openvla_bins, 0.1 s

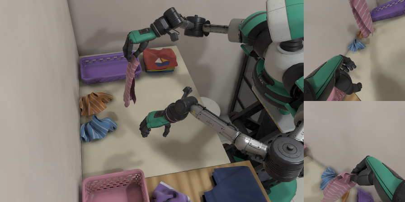R -81 -167 1145, -37 74 57, -90 -11 -43, 0, tips 10 42 125, 19 53 126, 3 54 128, -13 47 122, -28 49 109. L 18 119 1124, -1 72 70, 94 23 -23, 50, tips 15 -15 124, 21 -79 125, 4 -79 125, -13 -80 122, -28 -82 110. Base. Camera 1772, 0 -72 -69

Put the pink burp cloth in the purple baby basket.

125 122 133 129 129 130 0 128 128 128 128 128 128 128 128 128 128 128 128 128 128 128 128 128 128 128 128 128 131 128 128 128 128 128 128 128 128 128 128 128 128 128 128 128 128 128 128
